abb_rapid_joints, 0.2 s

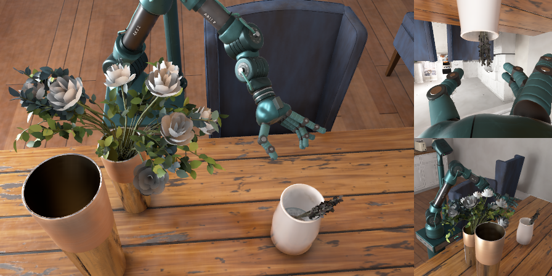R joints -62 23 111 37 -10 -63, 504 486 311, 84 32 -43, -36 93 -1, 77, tips 0 -48 144, 35 101 131, 12 47 147, -12 47 147, -35 100 132. Camera 1172 223 1197, -63 4 -78, 7 100 -1
MoveAbsJ [-61.8,23.4,111.1,36.9,-10.0,-62.8], vmax, fine, tool0;
g_MoveTo 76.9;
Set_thumb [0.0,-48.3,144.4];
Set_index [34.5,100.5,131.1];
Set_middle [11.5,46.7,146.7];
Set_ring [-11.5,46.8,146.6];
Set_little [-34.5,99.7,131.7];

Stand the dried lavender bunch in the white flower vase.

MoveAbsJ [-62.0,20.6,110.3,34.7,-3.2,-64.7], vmax, fine, tool0;
g_MoveTo 94.9;
Set_thumb [0.0,-59.3,144.4];
Set_index [34.5,102.7,129.0];
Set_middle [11.5,56.7,146.7];
Set_ring [-11.5,56.8,146.6];
Set_little [-34.5,103.5,128.0];
